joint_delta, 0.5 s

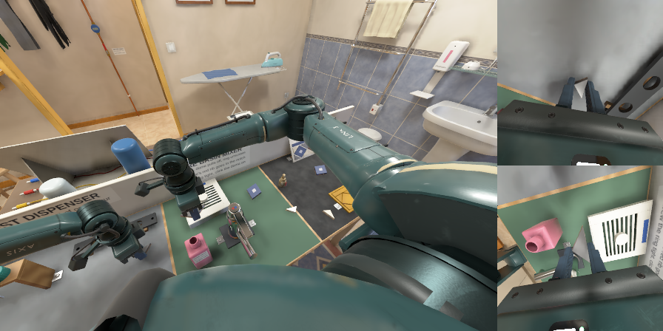R joints 85 20 -96 103 83 -84 -7, 403 -25 977, 1 -1 -100, 100 1 1, 28. L joints 85 36 -117 99 -100 61 -9, 427 165 859, -1 0 -100, 97 24 -1, 22. Torso joints 475. Base. Camera 101 -40 1407, 63 -35 -69, -48 -88 0

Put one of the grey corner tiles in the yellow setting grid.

R507505493474508509469493 L540517513535527533452493 B500500500
